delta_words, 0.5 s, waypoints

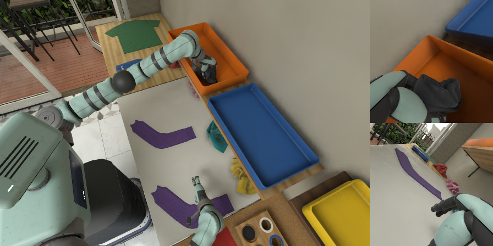R 58 859 140, -12 96 25, -11 -27 96, 81, tips 12 -11 103, 18 88 105, 3 89 105. L 111 564 581, 4 100 -4, -92 2 -39, 14, tips 13 -25 105, 18 -51 106, 3 -51 104. Base. Camera 1696, 1 86 51, 100 -1 0

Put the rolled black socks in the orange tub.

R right 1 close 1t500500500i500501500m500500500 L right 3 down 8 away 1 tipaway 0 open 7t499503499i500494499m500494501 B500500500
